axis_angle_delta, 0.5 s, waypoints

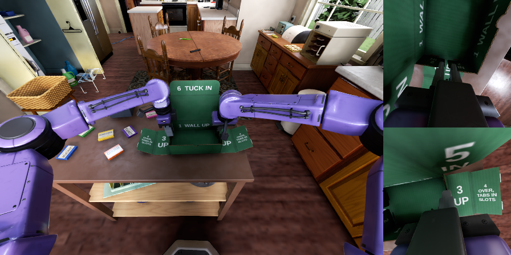R 595 -111 876, 38 3 -92, 7 -100 0, 0. L 561 113 878, 1 -9 -100, -100 -7 0, 17. Base. Head 2 46. Camera 128 3 1351, 70 2 -72, 3 -100 0

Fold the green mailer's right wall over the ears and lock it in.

right position: 0.1 0.0 -0.7; rotation: -0.14 0.99 0.01 0.8
left position: 0.3 0.1 -2.6; rotation: 0.81 -0.23 -0.54 0.1; gripper: 1.8
base: 0.0 0.0 0.0
